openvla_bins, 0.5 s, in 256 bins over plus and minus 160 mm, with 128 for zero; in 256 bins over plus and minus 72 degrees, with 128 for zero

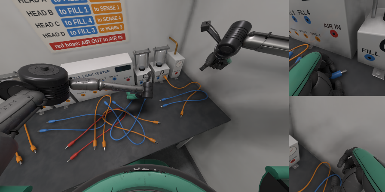R 303 -139 496, -15 43 89, 82 -45 35, 13, tips 18 27 107, 17 67 108, 7 43 74, -10 40 66, -21 40 59. L -53 -7 652, 13 30 94, 94 26 -22, 13, tips 18 -28 106, 17 -67 107, 6 -44 75, -10 -40 66, -21 -39 60. Base. Head 0 47. Camera 1349, 0 -63 -78

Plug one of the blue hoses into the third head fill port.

128 128 128 128 128 128 35 128 128 128 128 128 128 128 128 128 128 128 128 128 128 128 128 127 127 128 128 128 12 129 123 128 129 135 129 128 128 128 128 128 128 128 128 128 128 128 128 128 128
